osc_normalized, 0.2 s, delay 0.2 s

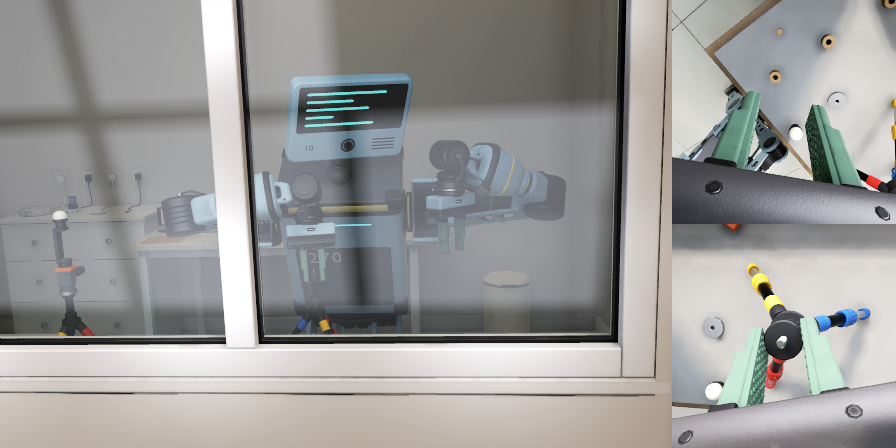R 472 -29 239, 39 10 -92, 24 -97 0, 26. L 432 286 295, 1 1 -100, 68 -74 0, 36. Base. Camera 2051 221 643, -98 -12 -17, -11 99 -4

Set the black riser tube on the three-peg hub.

[-0.001, -0.002, -0.012, 0.000, 0.000, 0.000, 0.99, 0.000, 0.000, 0.000, 0.000, 0.000, 0.000, 0.34, 0.000, 0.000, 0.000]
